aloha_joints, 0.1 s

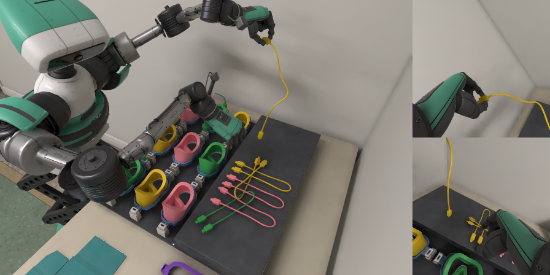R joints 107 19 -87 94 58 -79 96, 586 60 119, 7 28 -96, 97 -24 0, 17, tips 16 25 124, 15 69 125, 6 43 74, -10 41 66, -21 39 59. L joints 128 36 -84 86 40 -105 72, 640 252 377, 37 34 -87, -64 -58 -50, 4, tips 15 -34 123, 16 -60 125, 7 -45 63, -11 -43 56, -22 -42 50. Torso joints 179. Base. Camera 669 -616 740, -18 72 -67, 97 25 0
[2.228, 0.621, -1.459, 1.496, 0.690, -1.835, 1.258, 0.04, 0.015, -0.034, 0.123, 0.016, -0.060, 0.125, 0.007, -0.045, 0.063, -0.011, -0.043, 0.056, -0.022, -0.042, 0.050, 1.869, 0.340, -1.521, 1.641, 1.005, -1.384, 1.681, 0.17, 0.016, 0.025, 0.124, 0.015, 0.069, 0.125, 0.006, 0.043, 0.074, -0.010, 0.041, 0.066, -0.021, 0.039, 0.059, 0.179, 0.000, 0.000, 0.000]

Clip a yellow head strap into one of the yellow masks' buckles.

[2.232, 0.541, -1.465, 1.475, 0.699, -1.879, 1.303, 0.00, 0.017, -0.044, 0.120, 0.017, -0.049, 0.121, 0.007, -0.045, 0.063, -0.011, -0.043, 0.055, -0.022, -0.042, 0.050, 1.867, 0.339, -1.522, 1.640, 1.004, -1.382, 1.682, 0.17, 0.016, 0.024, 0.124, 0.015, 0.068, 0.125, 0.006, 0.043, 0.074, -0.010, 0.041, 0.066, -0.021, 0.039, 0.059, 0.179, 0.000, 0.000, 0.000]
